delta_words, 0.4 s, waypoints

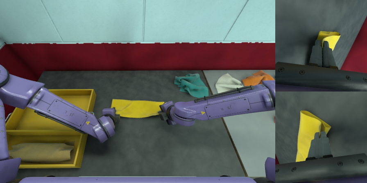R 123 600 293, -22 87 44, 42 49 -77, 2. L -127 605 297, 0 74 68, 0 -68 74, 6. Base. Head 0 54. Camera 637, 0 81 58, 100 0 0

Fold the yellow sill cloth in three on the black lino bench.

R right 2 down 3 near 6 tipaway 9 cw 9 tipleft 5 open 1 L right 0 close 4 B500500500 E499499
